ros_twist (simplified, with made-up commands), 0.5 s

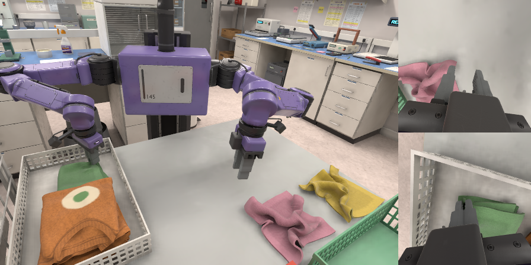R 320 -245 822, -16 -3 -99, 62 77 -13, 5. L 493 218 912, 1 -7 -100, -100 -7 -1, 34. Base. Camera 973 39 1319, -86 10 -51, 8 100 5

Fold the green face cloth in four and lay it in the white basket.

right_twist: {linear: {x: -0.003, y: 0.008, z: 0.002}, angular: {x: 0.00, y: -0.02, z: -0.05}}
right_gripper: {position: 0.032}
left_twist: {linear: {x: 0.000, y: 0.000, z: 0.000}, angular: {x: 0.00, y: 0.00, z: 0.00}}
left_gripper: {position: 0.034}
cmd_vel: {linear: {x: 0.000, y: 0.000}, angular: {z: 0.000}}
